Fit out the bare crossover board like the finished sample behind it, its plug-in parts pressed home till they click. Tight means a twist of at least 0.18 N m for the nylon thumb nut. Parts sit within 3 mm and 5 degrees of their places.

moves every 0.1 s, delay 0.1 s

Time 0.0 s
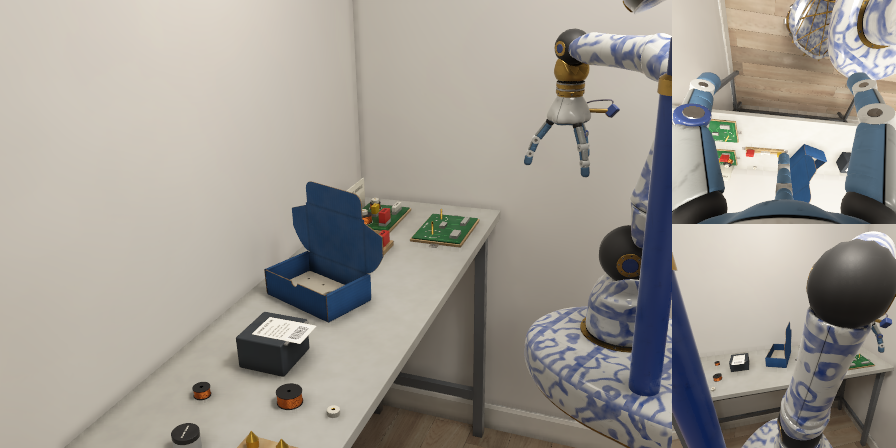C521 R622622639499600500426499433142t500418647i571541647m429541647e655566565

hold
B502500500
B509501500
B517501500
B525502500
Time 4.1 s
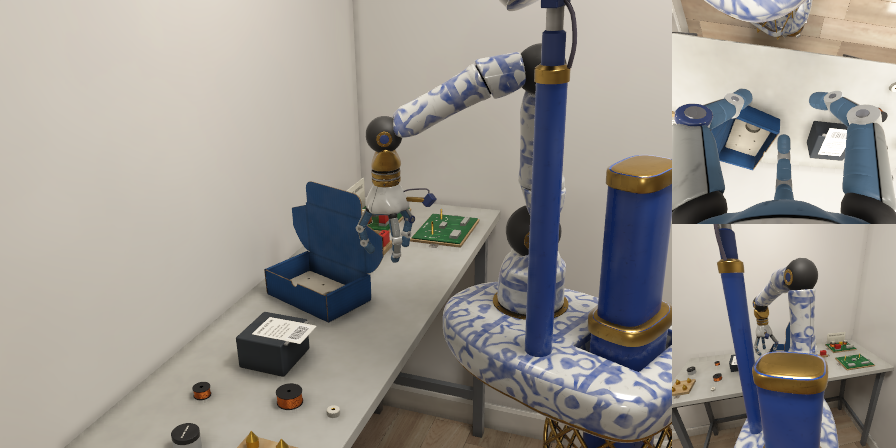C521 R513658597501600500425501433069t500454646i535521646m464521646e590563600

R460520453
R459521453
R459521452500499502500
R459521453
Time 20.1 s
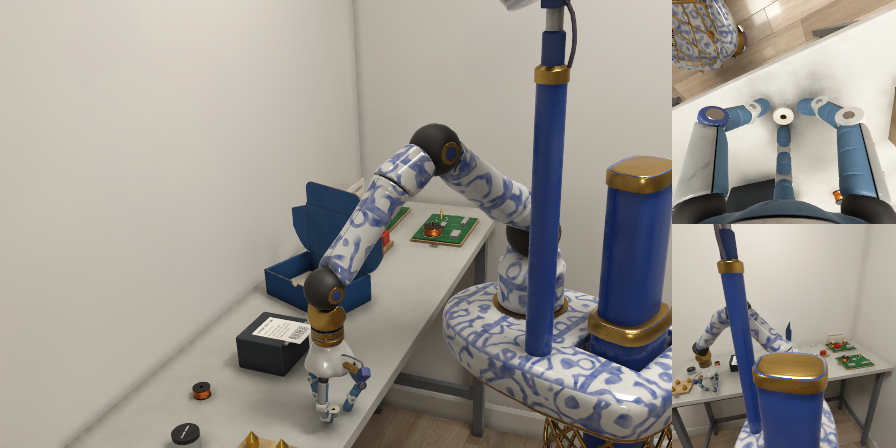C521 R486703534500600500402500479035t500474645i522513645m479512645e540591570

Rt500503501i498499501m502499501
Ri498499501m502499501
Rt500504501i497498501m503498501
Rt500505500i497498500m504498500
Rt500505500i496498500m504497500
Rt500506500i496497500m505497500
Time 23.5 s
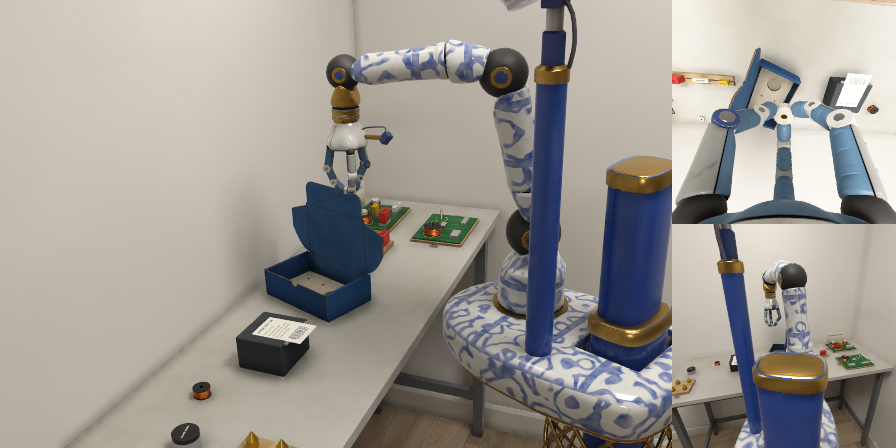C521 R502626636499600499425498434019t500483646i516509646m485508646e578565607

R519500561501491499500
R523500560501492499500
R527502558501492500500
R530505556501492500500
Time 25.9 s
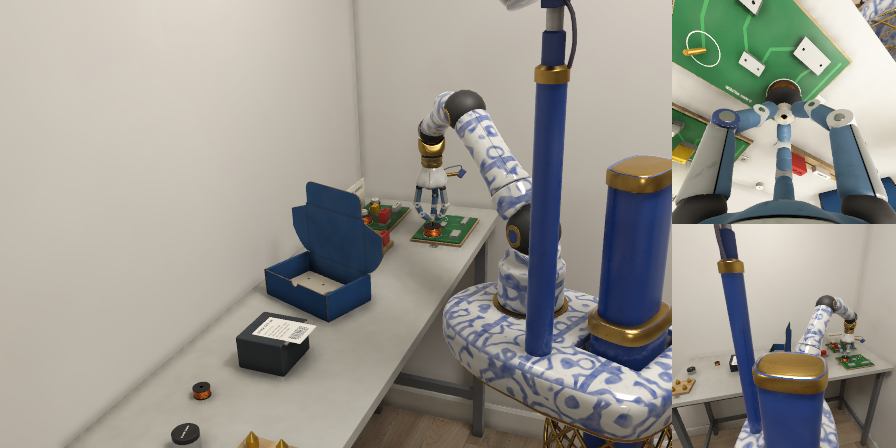C521 R559689738498600500469499405019t500482646i515509646m485508646e569596663

Rm514492492
R500500500
R500502500500500501500
R499504500501500502500
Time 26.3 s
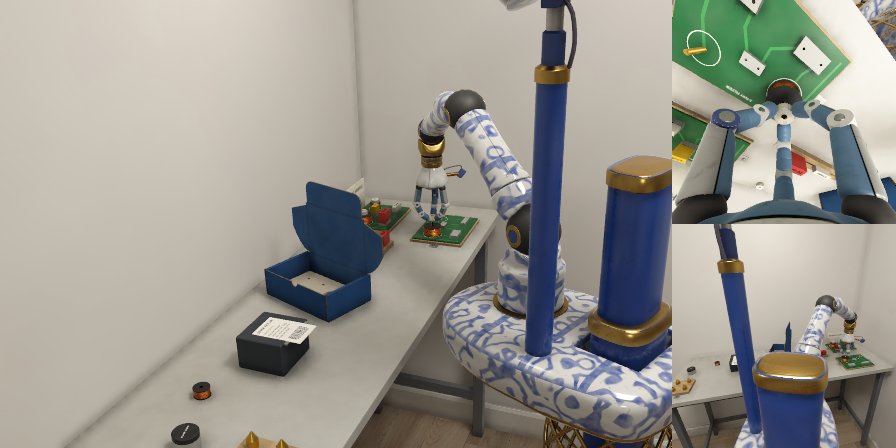C521 R559689738497600500469499405019t500482646i516509646m485509646e569596663

R499504500501500502500
R500504499
R501505500
R501505500
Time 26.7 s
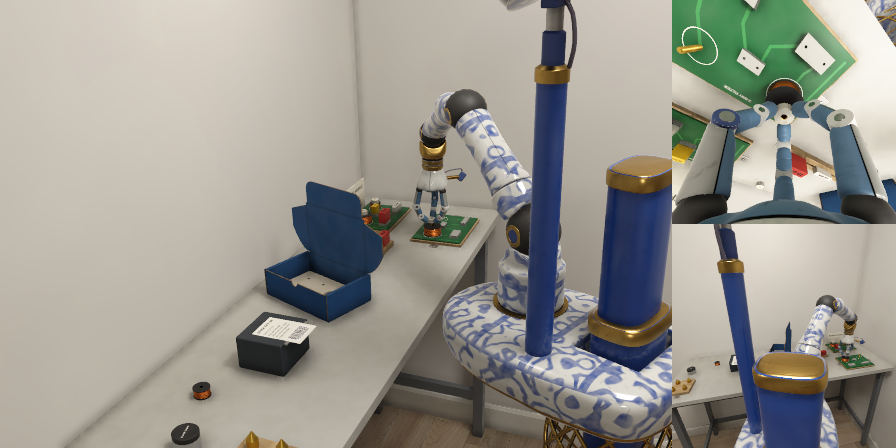C521 R558691738496600501469500405019t500482646i516509646m485509646e569596663

R500507500i486492493m515491492
R500506500i487493493m514492492
R500503500
Ri486492493m515491492
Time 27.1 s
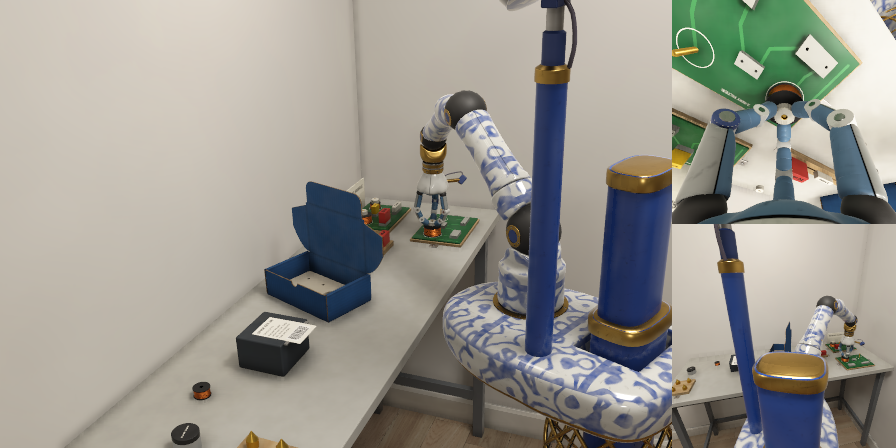C521 R559693738496600501469500405019t500483646i516509646m485508646e569597663

Rt500513493i484491491m517490490
Rt500515493i482490490m518489489
R500502499500501500500t500516492i481489489m519489488
R500502499500506500500
R500501500500513500500
R500501500500523500500e491503498
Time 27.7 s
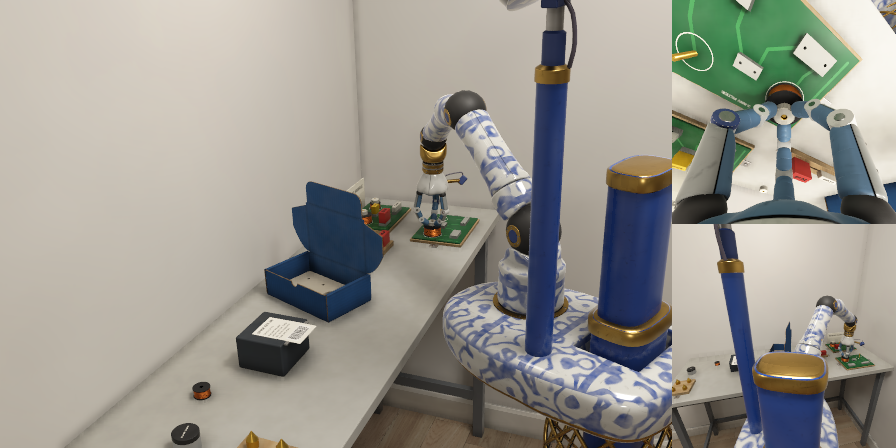C521 R559693738496600501460500408019t500483646i516509646m486509646e569597663

R500501500500533500500
R500501500500543500500
R500501500500551500500
R500501500500554500500
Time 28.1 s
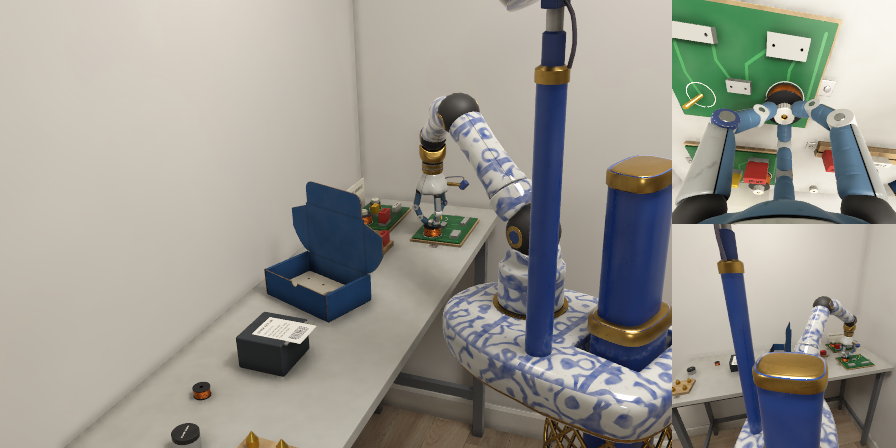C521 R559693738498600502414499449019t500483646i516509646m486509646e564598662

R500501500500555500500e482507496
R500500500500555500500
R500500500500555500500
R501500500500555500500
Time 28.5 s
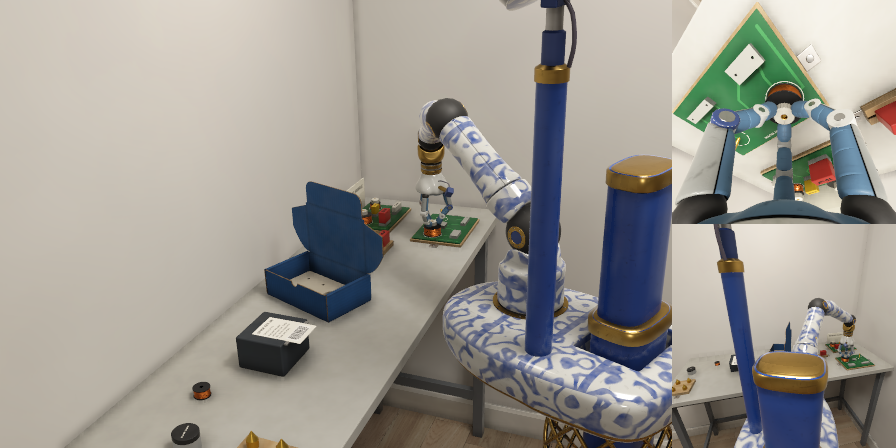C521 R559693738500600502408499539019t500483646i516509646m486509646e557601660

R501500500500554500500
R500500500500554500500e486512498
R500500500500554500500
R500499500500554499500i480491489m518488489
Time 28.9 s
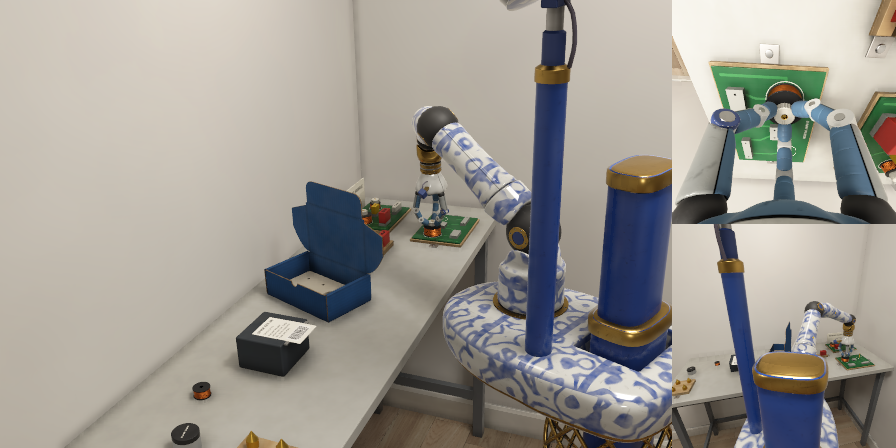C521 R559693738501600500466501594019t500483646i516509646m486509646e552606660

R500499499501554500500
R500500499501554500500e490510499
R500499500500554500500
R500499500500554500500
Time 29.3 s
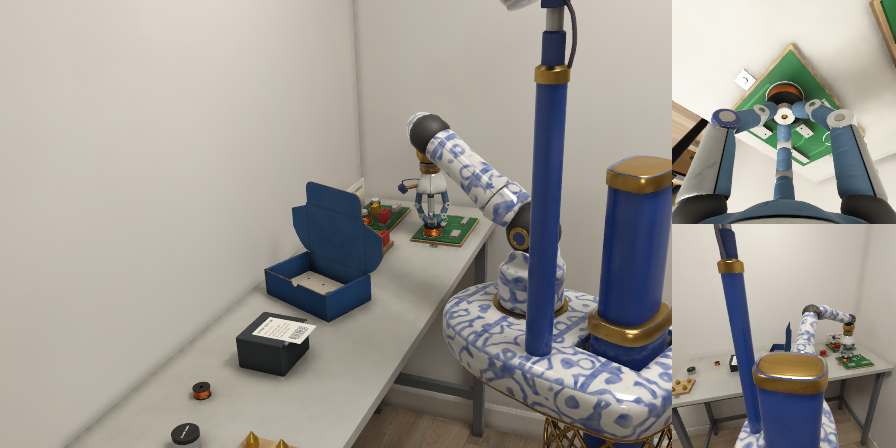C521 R559694738501600498537502593019t500483646i515510646m486509646e548610660

R500499499501554500500
R500499499501554500500e492510499
R500499499500554500500
R500499500500554500500
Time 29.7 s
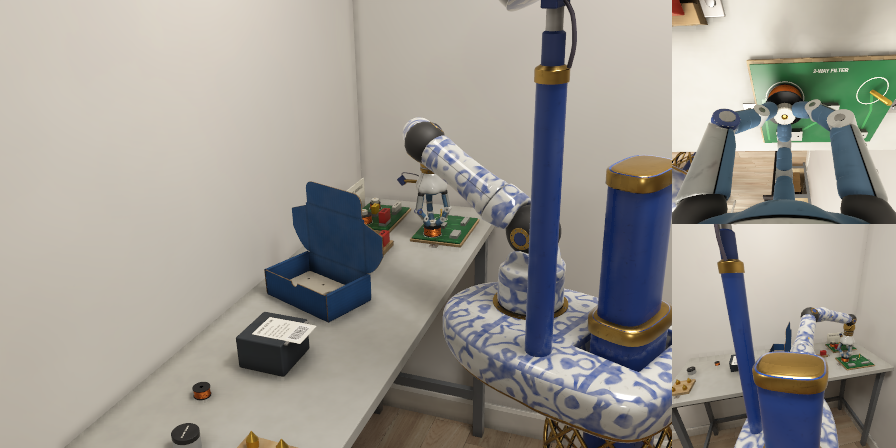C521 R559694737499600496596502526019t500483646i516510646m486509646e545614660

R500499500500555500500
R500499499500554500500e493509499
R500499499501554500500i481489488m518487488
R499499499501554500500
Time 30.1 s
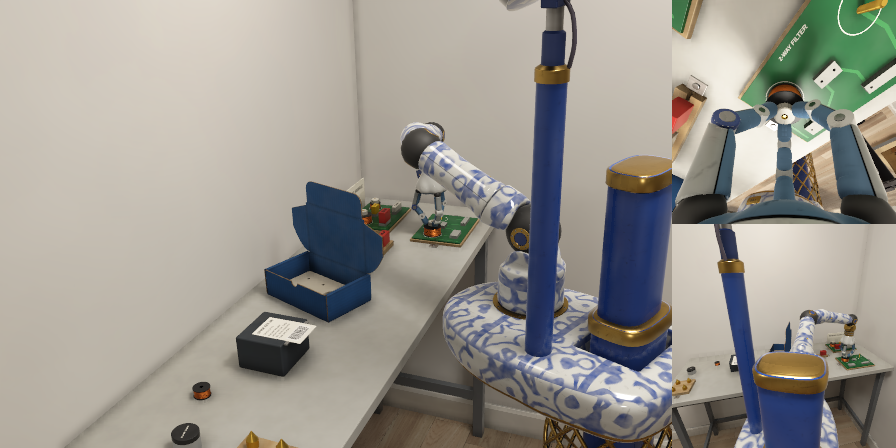C521 R559694737497600497584501446019t500483646i516510646m486509646e542617660

R499499500500554500500
R499499500500554500500e494508498
R499499500500552500500
R499498500500541500500
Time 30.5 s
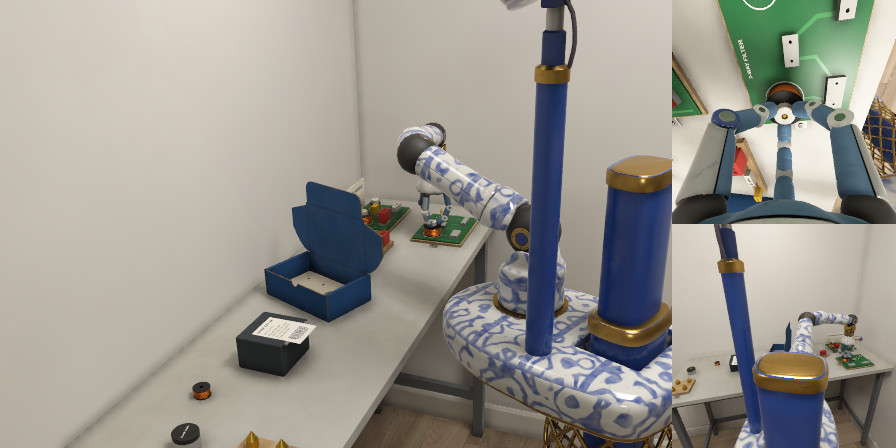C521 R559694738496600499522500402019t500483646i516510646m486509646e540620659

R500498500500527500500
R499499499501514500500
hold
hold
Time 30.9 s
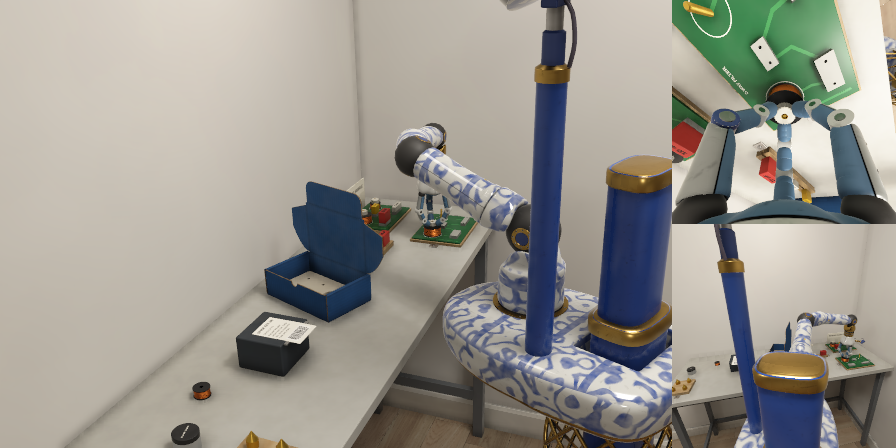C521 R559694738496600500503500400019t500483646i516509646m486509646e539621658

R500498500
Rt500512494i484492492m513491492
Rt500504499i494497498m505497498
R499498500500498500500t500499500i501500500m499500500
R499499500500494500500t500499500i501501500m499500500
R500499500500489500500t500498499i501501499m498501499e500501500
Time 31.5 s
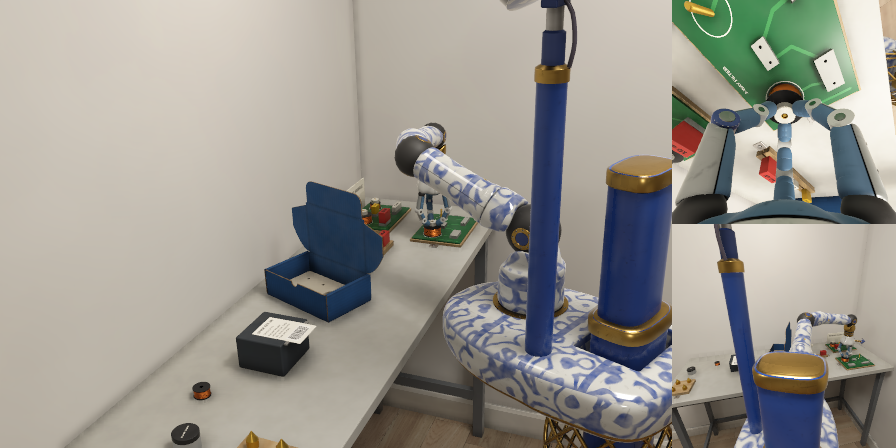C521 R558694738496600500506500400022t500481647i518510647m485509647e539620659

R500500500499479500500t500498499i501501499
R500500500499469500500t500497499i502501499m497502499
R501500500500458500500t500498500m498501500
R501500500500450500500e504495501
